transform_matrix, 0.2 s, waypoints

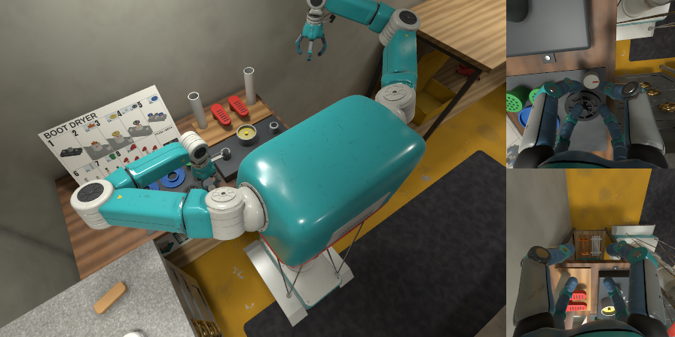R 494 -362 249, 0 0 -100, -69 72 0, 60, tips 0 -37 123, 37 0 123, 0 37 123, -37 0 123. L 312 244 79, -1 -1 -100, -78 -63 1, 36, tips 0 24 123, 25 0 123, 0 -25 123, -25 0 123. Base. Camera -196 328 914, 47 -25 -85, -55 -83 -6
right matrix: -0.721 -0.693 -0.002 0.494 -0.693 0.721 0.005 -0.362 -0.002 0.005 -1.000 0.249; gripper: 0.060; thumb: 0.000 -0.037 0.123; index: 0.037 0.000 0.123; middle: 0.000 0.037 0.123; ring: -0.037 0.000 0.123
left matrix: 0.627 -0.779 -0.011 0.312 -0.779 -0.627 -0.006 0.244 -0.003 0.012 -1.000 0.079; gripper: 0.036; thumb: 0.000 0.024 0.123; index: 0.025 0.000 0.123; middle: 0.000 -0.025 0.123; ring: -0.025 0.000 0.123
base: 0.000 0.000 0.000

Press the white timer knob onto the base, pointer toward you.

right matrix: -0.721 -0.693 -0.001 0.494 -0.693 0.721 0.005 -0.363 -0.002 0.004 -1.000 0.249; thumb: 0.000 -0.037 0.124; index: 0.037 0.000 0.124; middle: 0.000 0.037 0.124; ring: -0.037 0.000 0.124
left matrix: 0.626 -0.780 -0.011 0.311 -0.780 -0.626 -0.004 0.245 -0.004 0.011 -1.000 0.075; thumb: 0.000 0.025 0.123; index: 0.024 0.000 0.123; middle: 0.000 -0.024 0.123
